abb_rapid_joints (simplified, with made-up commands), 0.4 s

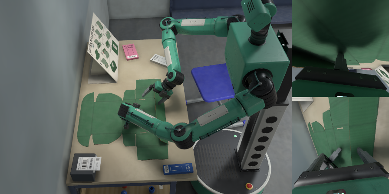R joints 77 25 -102 117 -149 84 8, 554 -39 86, 64 1 -77, -77 -3 -64, 110. L joints 67 18 -85 61 116 -72 86, 625 -8 18, -36 -59 -72, 82 -57 6, 0. Torso joints 688. Base. Camera 593 1192 1441, 0 -68 -74, -100 3 -3
T_ROB_R: MoveAbsJ [76.8,25.4,-102.4,116.8,-148.9,84.4,8.1], v10, fine, tool0;
T_ROB_R: g_MoveTo 110.0;
T_ROB_L: MoveAbsJ [66.6,17.6,-84.6,60.8,116.0,-72.1,85.5], v10, fine, tool0;
T_ROB_L: g_MoveTo 0.0;
Set_torso [688.1];
Set_base [0.0,0.0,0.0];

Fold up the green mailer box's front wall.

T_ROB_R: MoveAbsJ [75.8,26.3,-102.3,110.5,-145.9,78.0,3.6], v80, fine, tool0;
T_ROB_L: MoveAbsJ [65.8,16.5,-85.5,59.2,115.4,-72.5,85.2], v40, fine, tool0;
Set_torso [686.8];
Set_base [-0.6,0.0,0.0];
